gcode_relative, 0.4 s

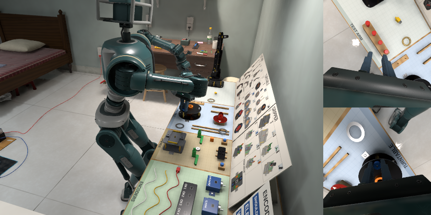R 341 80 845, 0 0 -100, -72 70 0, 20. L 388 404 935, 39 19 -90, 45 -89 1, 27. Base. Camera 188 -1161 1547, 1 87 -49, 100 0 2

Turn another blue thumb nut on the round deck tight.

T1 G91 G1 X0.2 Y-0.5 Z0.0 A0.0 B0.1 C-47.6 S9.7
